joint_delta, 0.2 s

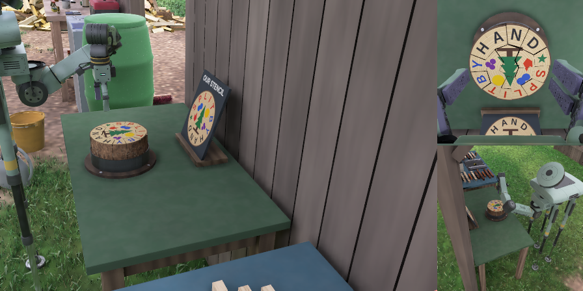R joints -4 117 66 105 57 104 73, 443 -344 240, 0 0 -100, 8 100 0, 110. Torso joints 585. Base. Camera 177 -1756 775, 41 80 -44, 90 -44 4

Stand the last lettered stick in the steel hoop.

done
